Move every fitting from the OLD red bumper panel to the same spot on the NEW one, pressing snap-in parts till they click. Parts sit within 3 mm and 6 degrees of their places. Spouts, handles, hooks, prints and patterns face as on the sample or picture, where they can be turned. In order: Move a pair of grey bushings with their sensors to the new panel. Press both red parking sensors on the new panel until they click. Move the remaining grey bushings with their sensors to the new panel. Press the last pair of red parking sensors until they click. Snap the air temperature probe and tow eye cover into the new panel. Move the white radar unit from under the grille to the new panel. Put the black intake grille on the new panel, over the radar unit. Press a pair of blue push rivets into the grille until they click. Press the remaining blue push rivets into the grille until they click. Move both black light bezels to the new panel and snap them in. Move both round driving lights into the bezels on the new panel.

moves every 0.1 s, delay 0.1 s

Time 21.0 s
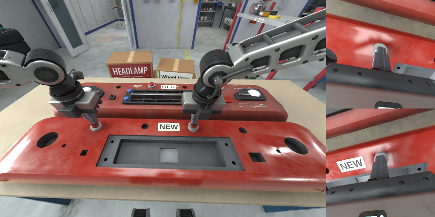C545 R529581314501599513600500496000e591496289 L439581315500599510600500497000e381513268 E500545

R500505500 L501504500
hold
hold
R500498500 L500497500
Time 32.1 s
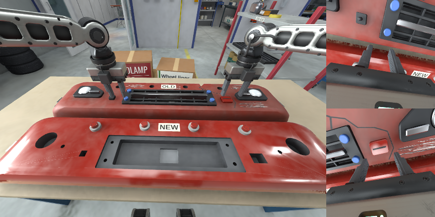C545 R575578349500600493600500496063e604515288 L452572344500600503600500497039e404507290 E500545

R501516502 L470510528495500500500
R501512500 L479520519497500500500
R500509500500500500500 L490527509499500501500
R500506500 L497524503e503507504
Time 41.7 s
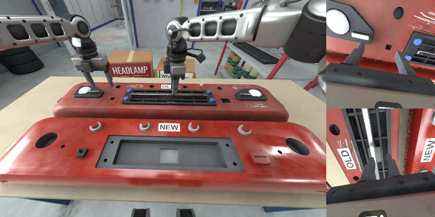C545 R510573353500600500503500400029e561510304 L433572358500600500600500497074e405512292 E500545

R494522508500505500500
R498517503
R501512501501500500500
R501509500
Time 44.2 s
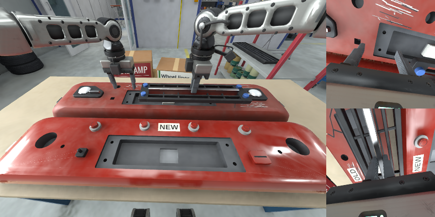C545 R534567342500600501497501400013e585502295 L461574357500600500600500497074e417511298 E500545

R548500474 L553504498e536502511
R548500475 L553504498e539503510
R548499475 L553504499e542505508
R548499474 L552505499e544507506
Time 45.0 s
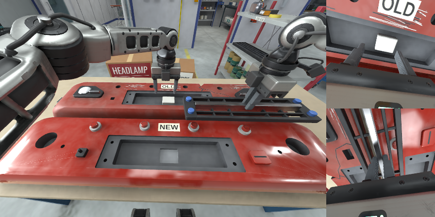C545 R579568317500600501497501400013e623511260 L507583355500600500600500497074e456519305 E500545

R533499482 L504527500
R521499489 L500518500
R510499495 L499512501
L499509501
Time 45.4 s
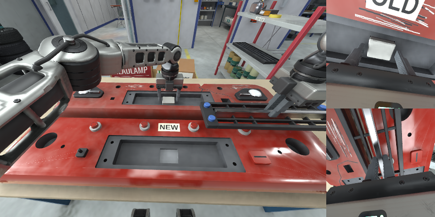C545 R589568312500600500497500400013e627516251 L508592355500600500600500497074e457524306 E500545

R501499501
hold
hold
L500500500
L500500500500500500460
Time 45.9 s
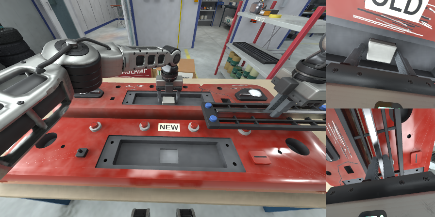C545 R589568312500600500497500400013e628517250 L508593356500600500600500497074e458525306 E500545

L500500500500500500460
L500500500500500500460
L500500500500500500490
L500499500500500500490
L500492500500500500490
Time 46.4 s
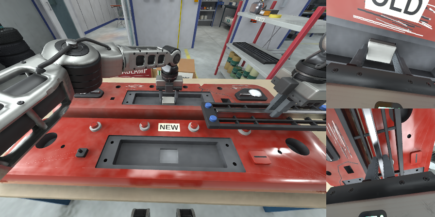C545 R589568312500600500497500400013e628517251 L508593356500600500600500497059e458525306 E500545

L500484500
L500477500
L500474498
L500470491e493478498
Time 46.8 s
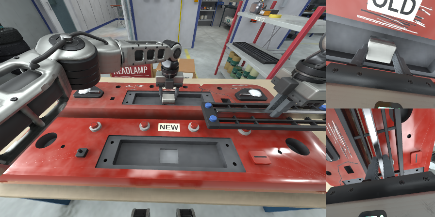C545 R589568312500600500497500400013e628517250 L508586356500600500600500497059e457521305 E500545

L499471481e485473497
L498480466
L499492453
L499498447
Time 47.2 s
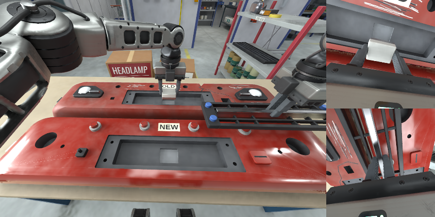C545 R589567312500600500497500400013e627517251 L508576347500600500600500497059e450512304 E500545

L499500446e479482494
L499500447
L499500446
L499500446
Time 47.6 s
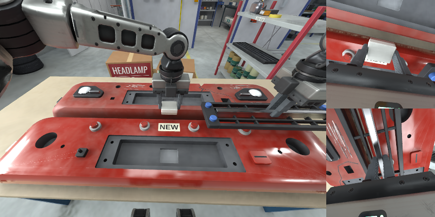C545 R589567312500600500497500400013e628517251 L507576321500600501600500497059e439503301 E500545

L499500447e496486494
L499501447e501484493
L499504449e504489495
L500515462
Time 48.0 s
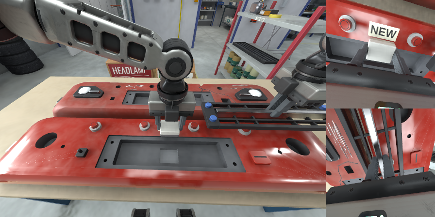C545 R589567312500600500497500400013e628517251 L506576298500600500600500497059e438497299 E500545

L500525478
L500525490
L500518497
L500513499
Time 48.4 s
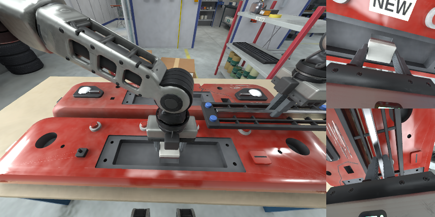C545 R589567312500600500497500400013e628517250 L506585289500600500600500497059e442501301 E500545

L500511500
hold
hold
hold
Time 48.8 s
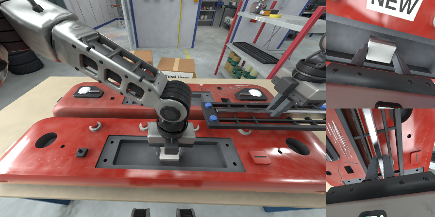C545 R589567312500600500497500400013e628517250 L506589289500600500600500497059e443502301 E500545

L500502500
L500506500
L500509500
L500511500
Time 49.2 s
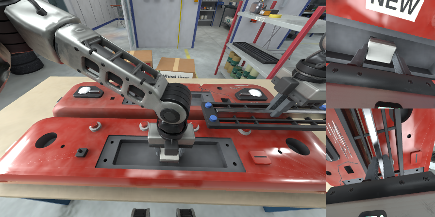C545 R589567312500600500497500400013e628517250 L506591289500600500600500497059e443504302 E500545

L500507500
L500502500
hold
hold
L500502500500500500515
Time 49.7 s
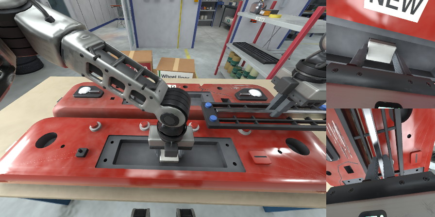C545 R589567312500600500497500400013e628517251 L506593289500600500600500497059e444505302 E500545

hold
hold
hold
R496499499 L500491500
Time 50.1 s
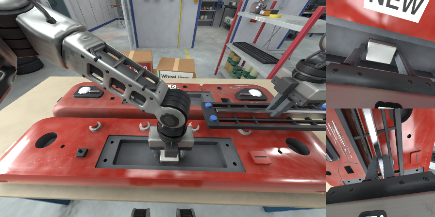C545 R589567312500600500497500400013e628517250 L506594289500600500600500497074e444505302 E500545

R489499497 L500477500e495485494
R477499493 L493468499500501500500
R464499490e493485512 L481465498499505500500
R455499487 L467471496499509500500
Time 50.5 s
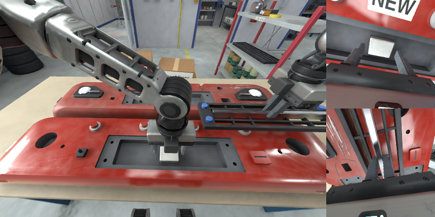C545 R582567310500600500497500400013e626513254 L504583289500600500600500495074e436498299 E500545

R451499486 L455483495498511500500
R451500486 L449491494497513500500
R451499487 L447493494497514499500
R450499486e475477529 L447494494498514499460e442508470
